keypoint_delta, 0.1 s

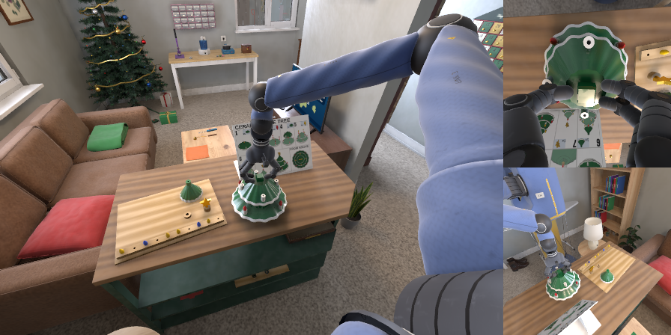R 31 613 642, -1 100 0, -99 -1 -17, 42, tips 0 -33 159, 15 31 160, -15 31 160. Camera 786, 0 65 76, 100 0 0

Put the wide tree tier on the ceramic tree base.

R500495501495500498503499500t500500501i500500500m500500500
